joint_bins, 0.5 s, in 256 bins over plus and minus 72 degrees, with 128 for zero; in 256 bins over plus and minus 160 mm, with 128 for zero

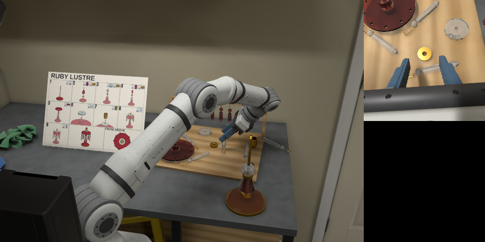R joints 36 56 58 35 89 50, 663 -263 890, 6 66 -75, 100 -8 1, 50. Torso joints 426. Camera -516 -348 1607, 85 18 -49, 20 -98 -2

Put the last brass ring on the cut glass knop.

126 128 134 129 122 126 116 128
